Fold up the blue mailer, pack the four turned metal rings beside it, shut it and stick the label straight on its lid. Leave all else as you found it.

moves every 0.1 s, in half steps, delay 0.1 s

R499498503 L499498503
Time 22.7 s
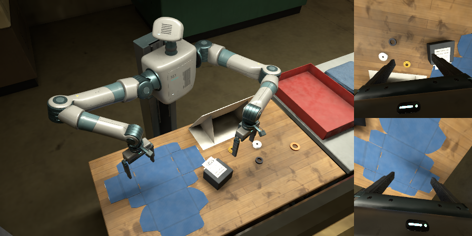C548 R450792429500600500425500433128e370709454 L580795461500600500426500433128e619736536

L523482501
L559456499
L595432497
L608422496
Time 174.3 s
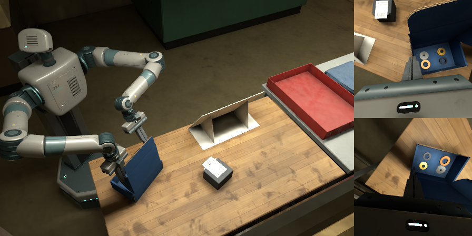C548 R429792414512599492553500585002e340705404 L454795466539588474444501417002e464730563

R475516521483512470500 L474528510480490472500
R471518521482504469500 L475532517479498468500
R471522521480500470500e460512479 L475534517479500468500
R471524521480500470500e465532474 L478538515479500468500
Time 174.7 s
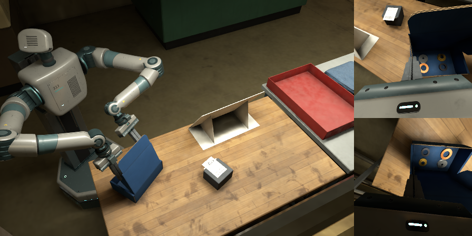C548 R426796418529594481560498580002e332702402 L449800467555577467451498413002e462734557

R474526519480500470500e470546471 L480540514479500466500
R476528518479500468500e479550475 L484540512479500466500
R477528516479496471500e486550480 L486542512480502465500
R479528516478494473500e495552482 L489540513483504466500e484552468
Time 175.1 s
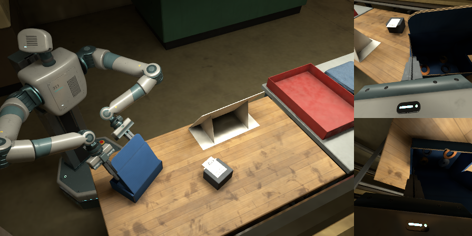C548 R421801420547583469560496580002e326709398 L446806469569559458450496414002e461742552

R486518512485494481500e499540489 L494528513490504474500
R493508508492496491512
hold
L499502503
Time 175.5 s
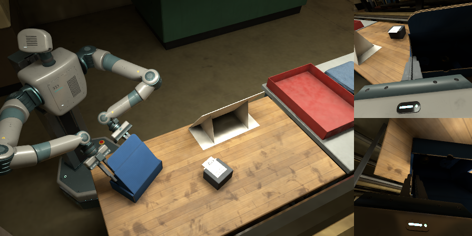C548 R419804421557573463557497582014e325716395 L445811470575546453448498415002e459749548

hold
R496494505501500502500 L499500503500500500500
R474466515499498503500e474504492 L501500506503504498500
R449436520498494505511 L503500510507510496500
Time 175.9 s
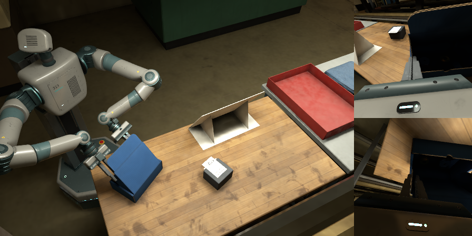C548 R419803422557574464557497582014e325716395 L445811470575546452447498415002e458749548

R431420500495482519500 L503500510508508498500
R431420475488466532517
R455426461485448538500
R483432462483436539509e434430514
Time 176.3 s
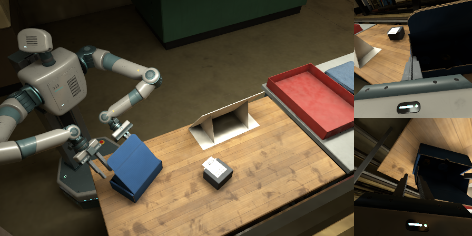C548 R408791421552579467545507589036e313710394 L445811471574546451444502417002e459747550

R516436472483428535500e472438520
R541440483484424532500
R558442492485420529509
R565444497485418527500e546488513
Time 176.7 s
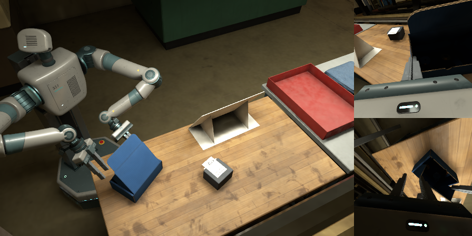C548 R411781416546587480503521598054e305699397 L445811471574546451444502417002e459747550

R565444502485418527505e558520501
R566454522487416521500e570536497
R569470553487414514505
R572484583489414504500
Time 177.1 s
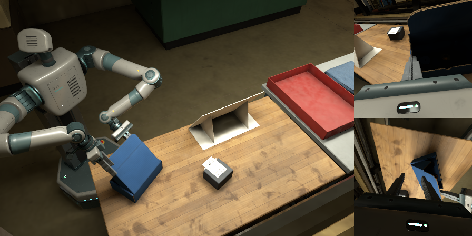C548 R422772416538592493454525585064e313699398 L445811471574546451444502417002e459747550

R572496606492416498500
R558500594495434496500
R534502559498460497500
hold
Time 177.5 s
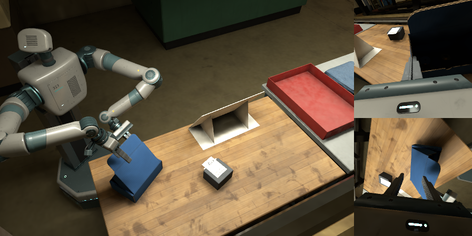C548 R434772432538592507422528555064e326703400 L445811471574546451444502417002e459747549

hold
R498498504499500498500
hold
hold
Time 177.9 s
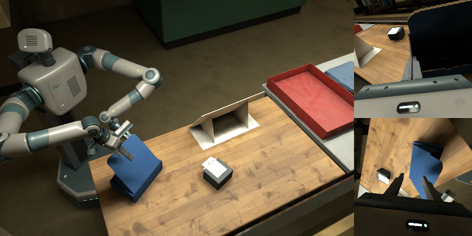C548 R434772433539592508420529552064e328704400 L445811471574546451444502417002e459747550

hold
hold
hold
R502496503
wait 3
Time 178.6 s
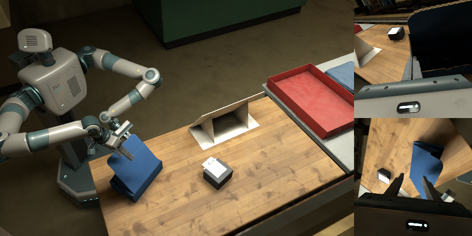C548 R435772433539592508420529552064e328704400 L445811471574546451444502417002e459747550

R496500505
R483514514
R470528524e488504495
R464538530
R468540529
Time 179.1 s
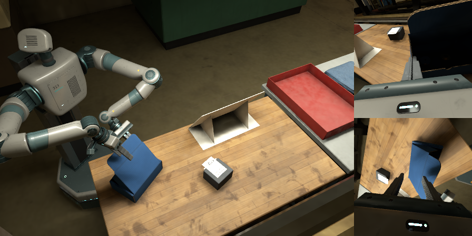C548 R433774435539592508420529552064e327704399 L445811471574546451444502417002e459747550

R475544525
R480550521
R486558515 L501500502501500502500
R493562511500500500493 L501498502
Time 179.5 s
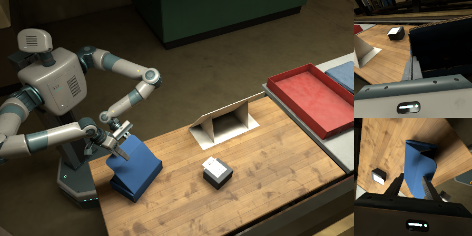C548 R428781438539592507420530552064e325706398 L445811471574545451444502417002e459748549

R498560505
R504554502500500500488e514524497
R510546497
R515538494500500500497
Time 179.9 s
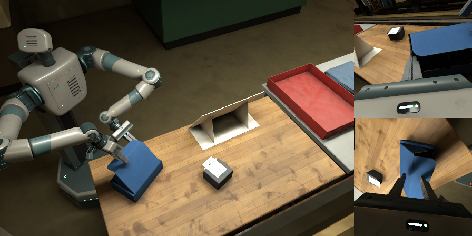C548 R427790439539592508420529552050e326710397 L446811471574546451444502417002e459748550

R517530490
R518524487499500498490
R517516486495500491500 L499498503
R516512484488500484490
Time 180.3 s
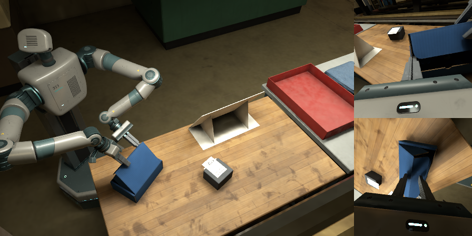C548 R429794438539592508420529552038e328712397 L446811471574546451444502417002e459747549

R514508480482500473488
R509506483479500468490
R506504487483500475490e483514491
hold
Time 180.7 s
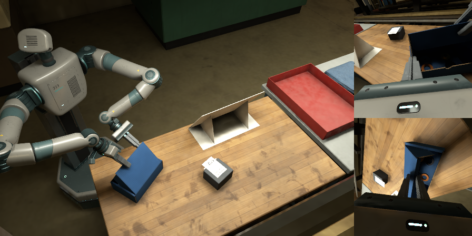C548 R432795436551586501425544549020e325714396 L446811471574546451444502417002e459747549

hold
L498498504500502500510
hold
hold
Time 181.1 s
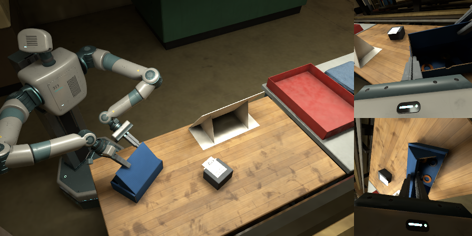C548 R432796435556583498427550547017e324715395 L446811471574546452444502417006e459747549

hold
L496496505
L472480520
R499504498497502499500 L453462538e497486490
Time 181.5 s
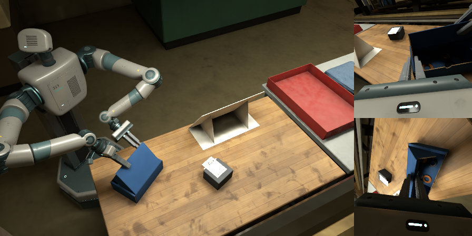C548 R432796435556583498427550547017e324715395 L445811471574546451444502417012e459747550

R490516503491502489500 L472448564e508472518
R481530511484502479500e496522493 L513446580501498502500e528456565
R474542515480500472500e482568480 L544456578507498512500e542444603
R476542518480500470503e485588481 L555466565516498523500
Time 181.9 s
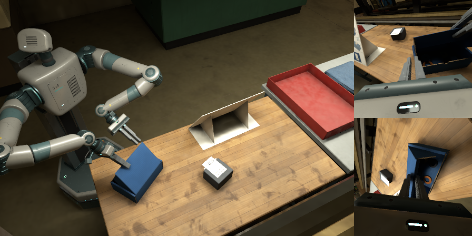C548 R431798435560580494430556545017e323717394 L441804480574547451443502418012e461743552

R477544520484500472500e488600484 L552478544523498537500
R480542518486500476500 L546484529529496548500
R483542519489500481500 L542488522532496553500
R485538518492500486505 L541488520533496555500
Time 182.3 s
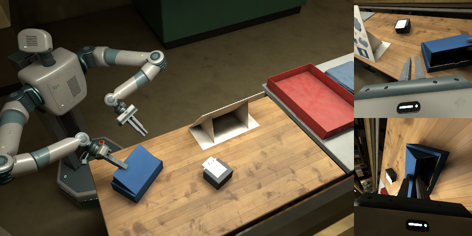C548 R427805438572568486441571539022e321731392 L450799489564565459444502417012e467732572

R490526515 L539486519533498555500
R493514511499500498504 L535484517531498554500
R482504517507498512500 L521486513520498539500e498478522
R470502524516498523513 L509492508510500522500e499488510
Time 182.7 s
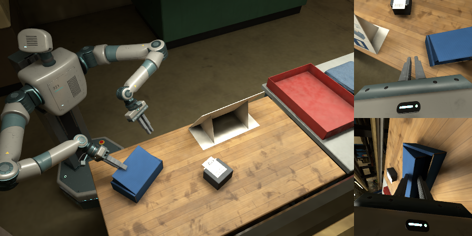C548 R425810440576563483445576536033e321739391 L458798492541588475445502416012e467723583

R466502526520500530500
R471506521520500530510
R479516516515500522500e514470508
R486526512508500514500
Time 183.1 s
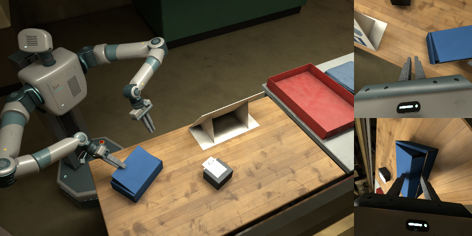C548 R420810443566574490435563542056e321732392 L459797493532593479445500416012e467722585

R490538510505500509500
R492540509504500507500
R492540507504500507500
R494536506
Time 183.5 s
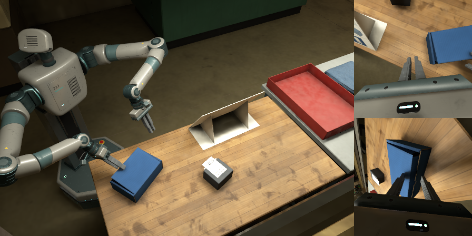C548 R419816445561579493431557545056e323732392 L459797493532593479445500416012e467722585

R498530504502500503500
R498522504
R499512503
hold
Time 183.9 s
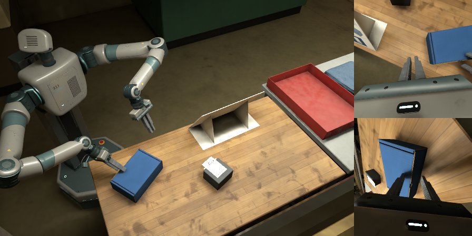C548 R418821445559580494430555546056e324736392 L459797493532592479445500416012e467722585

hold
R491458508e496464500 L538506483508522486505
R484422512e487440501 L577516465515546473510
R484420509e484440500 L608522450520566463500
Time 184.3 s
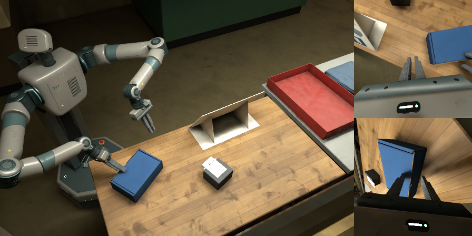C548 R418821446559580494430555546056e324735392 L460797492533592479443502418017e467722585

R490454506 L615522448523572459505
L618520444525572458500
L618522444526570457504e496510461
R499498503 L618522444530568455500e495508459
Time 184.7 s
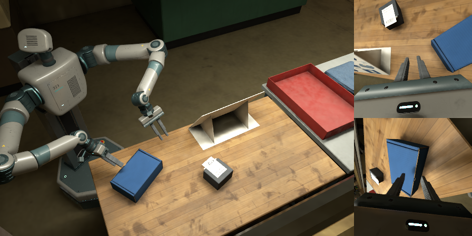C548 R416811447559580494430555546056e322728392 L479801483543587476419526447027e467723580

L619522446532568454504e493508451
L618520444533566453500e492514445
L619520446535564452500e490514441
L616520445540562452500
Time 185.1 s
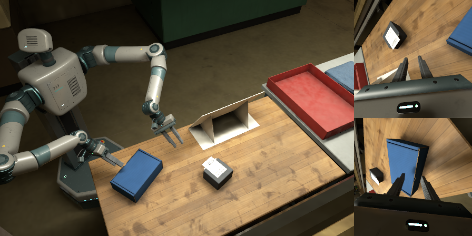C548 R416811447559581494430555546056e322728392 L499805473554579472416553488035e466724573

L616520445541560451500
L616520445543558450500
L611518448540554452500
L579512464529538465500
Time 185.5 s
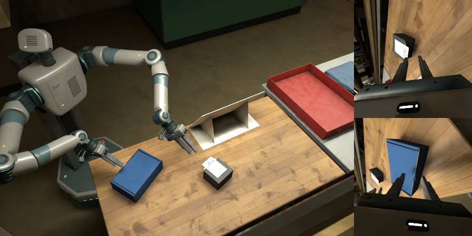C548 R416811447559581494430555546056e322728392 L519809463564570468437571530035e464727562

hold
L511496496504508491500
hold
L499498503
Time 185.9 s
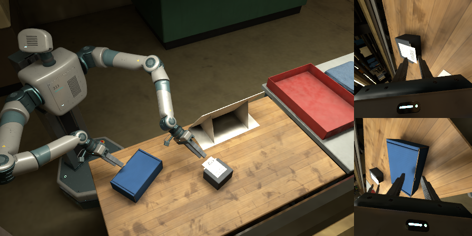C548 R416811447559581494430555546056e322728392 L529811458568565466454574549035e462731556

hold
L508510498
L525528491499502503500
L535540485
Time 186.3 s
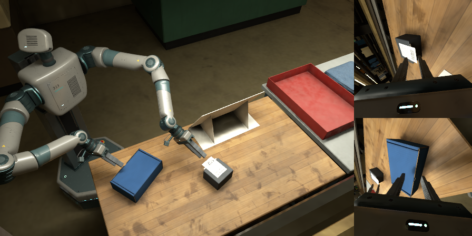C548 R416811447559580494430555546056e322728392 L529811458569564465455575549035e462731556

L540540482
L529530486
L517514493
hold
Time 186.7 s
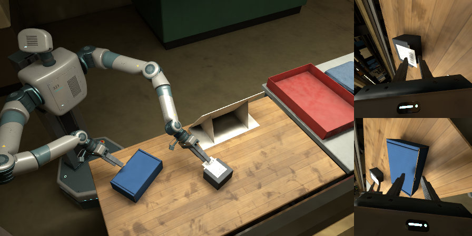C548 R416811447559581494430555546056e322728392 L536818455567565465454574549035e460739551

hold
hold
L498498504500500500465
hold
